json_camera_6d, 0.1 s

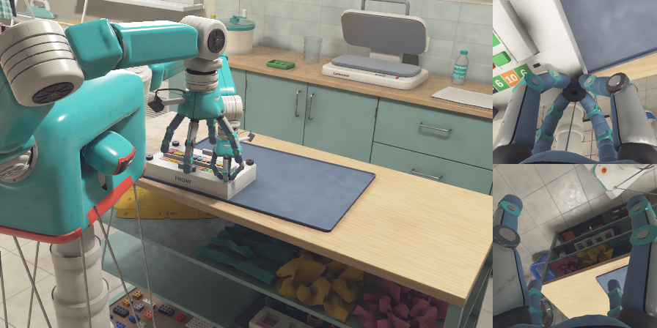R -85 -22 1001, -4 91 41, 25 -38 89, 126, tips 0 -73 123, 72 0 123, 0 72 123, -72 0 123. L -58 36 1589, -3 91 41, 99 7 -8, 18, tips 0 15 122, 16 0 122, 0 -17 122, -16 0 122. Base. Camera 756, 4 -91 -40
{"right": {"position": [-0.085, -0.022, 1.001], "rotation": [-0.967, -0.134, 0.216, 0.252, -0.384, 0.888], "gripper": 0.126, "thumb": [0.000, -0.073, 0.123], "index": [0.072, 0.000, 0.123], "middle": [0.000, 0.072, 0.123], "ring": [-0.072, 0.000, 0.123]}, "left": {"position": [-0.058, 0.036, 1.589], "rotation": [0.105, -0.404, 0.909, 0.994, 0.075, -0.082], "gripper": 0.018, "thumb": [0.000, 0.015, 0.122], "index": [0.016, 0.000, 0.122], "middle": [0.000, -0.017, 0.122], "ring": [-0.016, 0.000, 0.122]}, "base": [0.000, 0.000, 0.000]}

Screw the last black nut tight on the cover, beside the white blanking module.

{"right": {"position": [-0.085, -0.021, 1.001], "rotation": [-0.967, -0.134, 0.217, 0.252, -0.384, 0.888], "gripper": 0.126, "thumb": [0.000, -0.073, 0.123], "index": [0.072, 0.000, 0.123], "middle": [0.000, 0.072, 0.123], "ring": [-0.072, 0.000, 0.123]}, "left": {"position": [-0.059, 0.034, 1.590], "rotation": [0.589, -0.312, 0.746, 0.808, 0.265, -0.526], "gripper": 0.003, "thumb": [0.000, -0.006, 0.109], "index": [-0.010, 0.000, 0.104], "middle": [0.000, 0.012, 0.103], "ring": [0.011, 0.000, 0.103]}, "base": [0.000, 0.000, 0.000]}
